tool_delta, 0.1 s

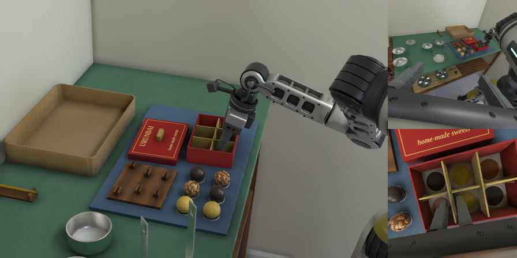R 118 832 1271, -30 95 5, 17 0 99, 18. L 380 493 580, -65 41 64, 72 8 69, 110. Base. Camera 878, 3 53 85, 100 -5 0

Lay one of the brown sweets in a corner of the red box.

R503499495500500500500 L500500500 B500500500
